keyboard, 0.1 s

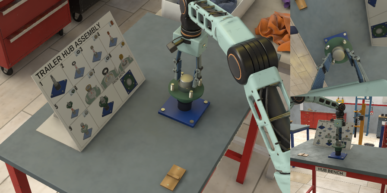R 141 926 1093, 0 100 1, -83 0 56, 56. Base. Camera 1076, 0 68 73, 100 0 0

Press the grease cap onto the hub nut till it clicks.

> r10 s1
